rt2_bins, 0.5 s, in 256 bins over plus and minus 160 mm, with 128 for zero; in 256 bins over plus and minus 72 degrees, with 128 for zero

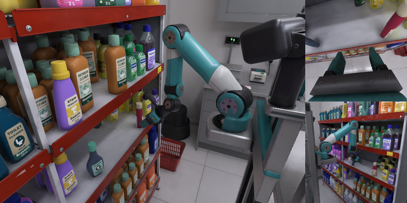R 630 -151 168, 73 0 -68, 0 -100 0, 64. Camera 259 630 730, 35 -82 -46, -92 -40 1

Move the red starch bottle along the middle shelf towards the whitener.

0 135 38 127 128 123 113 72
